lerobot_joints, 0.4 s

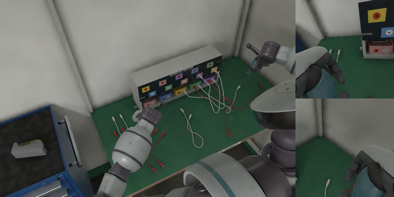R joints 43 75 -40 111 47 -80 111, 623 -522 213, 22 27 -94, 33 -93 -19, 6, tips 24 39 134, 26 78 135, 9 54 93. L joints 45 39 -52 111 22 -82 88, 660 124 98, 5 -28 -96, -88 -47 10, 7, tips 24 -38 133, 26 -76 135, 8 -54 93. Torso joints 554. Base. Camera -124 405 1190, 64 -25 -73, -43 -90 -8
{"right_j1.pos": 42.9, "right_j2.pos": 75.2, "right_j3.pos": -40.4, "right_j4.pos": 110.8, "right_j5.pos": 46.6, "right_j6.pos": -79.8, "right_j7.pos": 110.6, "right_grip.pos": 5, "right_thumb_x.pos": 23.5, "right_thumb_y.pos": 38.9, "right_thumb_z.pos": 133.5, "right_index_x.pos": 26.2, "right_index_y.pos": 77.5, "right_index_z.pos": 135.5, "right_middle_x.pos": 8.9, "right_middle_y.pos": 54.0, "right_middle_z.pos": 93.0, "left_j1.pos": 45.2, "left_j2.pos": 38.8, "left_j3.pos": -52.2, "left_j4.pos": 110.8, "left_j5.pos": 21.6, "left_j6.pos": -82.3, "left_j7.pos": 87.8, "left_grip.pos": 6, "left_thumb_x.pos": 24.2, "left_thumb_y.pos": -37.8, "left_thumb_z.pos": 132.8, "left_index_x.pos": 26.4, "left_index_y.pos": -76.5, "left_index_z.pos": 135.0, "left_middle_x.pos": 8.2, "left_middle_y.pos": -54.1, "left_middle_z.pos": 92.5, "t1.pos": 554.2, "forward.pos": 0.0, "left.pos": 0.0, "turn_left.pos": 0.0}

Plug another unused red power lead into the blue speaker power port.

{"right_j1.pos": 42.2, "right_j2.pos": 76.6, "right_j3.pos": -40.4, "right_j4.pos": 110.8, "right_j5.pos": 46.7, "right_j6.pos": -78.1, "right_j7.pos": 109.7, "right_grip.pos": 6, "right_thumb_x.pos": 23.5, "right_thumb_y.pos": 38.2, "right_thumb_z.pos": 133.3, "right_index_x.pos": 26.0, "right_index_y.pos": 77.8, "right_index_z.pos": 135.4, "right_middle_x.pos": 8.9, "right_middle_y.pos": 54.1, "right_middle_z.pos": 92.7, "left_j1.pos": 41.8, "left_j2.pos": 36.0, "left_j3.pos": -54.0, "left_j4.pos": 106.3, "left_j5.pos": 16.0, "left_j6.pos": -78.0, "left_j7.pos": 91.1, "left_grip.pos": 6, "left_thumb_x.pos": 24.2, "left_thumb_y.pos": -38.5, "left_thumb_z.pos": 133.6, "left_index_x.pos": 26.4, "left_index_y.pos": -77.8, "left_index_z.pos": 135.4, "left_middle_x.pos": 8.2, "left_middle_y.pos": -53.7, "left_middle_z.pos": 92.9, "t1.pos": 554.2, "forward.pos": -0.1, "left.pos": 0.0, "turn_left.pos": 0.0}
